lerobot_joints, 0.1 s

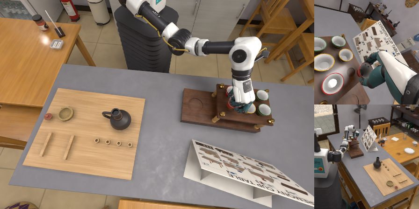R joints 69 3 56 -15 -90 24, 694 -313 234, -1 0 -100, 86 -52 -1, 43, tips 15 17 124, 24 75 125, 6 75 125, -10 43 56, -22 42 51. Torso joints 348. Base. Camera 562 -728 791, -22 34 -91, 81 58 3
{"j1.pos": 69.3, "j2.pos": 3.2, "j3.pos": 55.6, "j4.pos": -15.5, "j5.pos": -89.7, "j6.pos": 23.9, "grip.pos": 45, "thumb_x.pos": 14.6, "thumb_y.pos": 16.5, "thumb_z.pos": 124.4, "index_x.pos": 23.6, "index_y.pos": 74.9, "index_z.pos": 125.4, "middle_x.pos": 6.4, "middle_y.pos": 74.9, "middle_z.pos": 125.1, "ring_x.pos": -10.2, "ring_y.pos": 43.4, "ring_z.pos": 55.7, "little_x.pos": -22.2, "little_y.pos": 41.7, "little_z.pos": 50.6, "t1.pos": 347.8, "forward.pos": 0.0, "left.pos": 0.0, "turn_left.pos": 0.0}

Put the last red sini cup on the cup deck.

{"j1.pos": 68.1, "j2.pos": 1.3, "j3.pos": 52.7, "j4.pos": -16.2, "j5.pos": -85.3, "j6.pos": 25.0, "grip.pos": 30, "thumb_x.pos": 15.2, "thumb_y.pos": 31.3, "thumb_z.pos": 122.4, "index_x.pos": 22.7, "index_y.pos": 66.7, "index_z.pos": 124.3, "middle_x.pos": 6.4, "middle_y.pos": 68.1, "middle_z.pos": 123.2, "ring_x.pos": -10.3, "ring_y.pos": 43.6, "ring_z.pos": 55.6, "little_x.pos": -21.8, "little_y.pos": 41.7, "little_z.pos": 50.6, "t1.pos": 347.7, "forward.pos": -0.1, "left.pos": -0.1, "turn_left.pos": 0.0}
